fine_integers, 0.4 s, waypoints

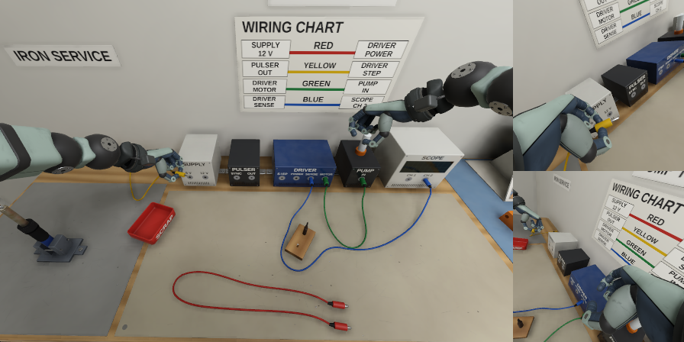R 543 -233 256, -19 39 -90, 90 43 0, 12, tips 14 22 91, 14 57 92, 5 37 62, -9 34 55. L 553 207 132, -7 -44 -90, -99 16 0, 2, tips 13 -27 91, 16 -46 92, 5 -37 53, -8 -36 47. Base. Head 0 45. Camera 136 -1 569, 70 0 -71, 0 -100 0
54307,-23286,25588,-14652,-23156,-3317,1175,1419,2239,9091,1448,5654,9183,540,3695,6213,-881,3371,5484,55311,20668,13209,17887,-21051,4213,181,1313,-2742,9054,1553,-4625,9152,533,-3740,5276,-845,-3603,4697,0,0,0,0,7869

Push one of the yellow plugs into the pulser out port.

54262,-23378,25589,-14650,-23156,-3324,1147,1422,2217,9101,1426,5574,9174,541,3674,6164,-881,3371,5494,55271,20587,13254,17886,-21050,4215,16,1410,-3546,8737,1670,-3909,8735,533,-3744,5271,-843,-3606,4689,-65,-10403,36,7,7870
